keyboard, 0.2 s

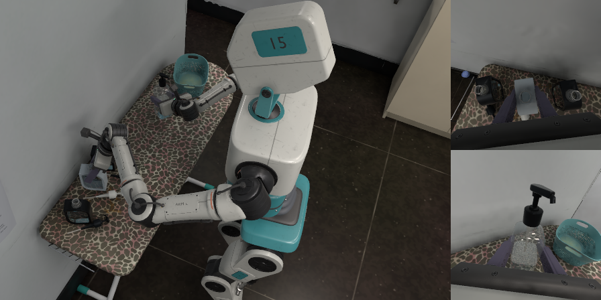R -128 1399 1375, -47 48 74, 84 -1 54, 61. L -341 1394 965, -43 90 0, 1 0 100, 44. Base. Camera 2207, 8 78 62, 100 -10 0

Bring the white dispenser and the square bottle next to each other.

R> x8 L> d30 r9 w3 k1 e9 l2 x7
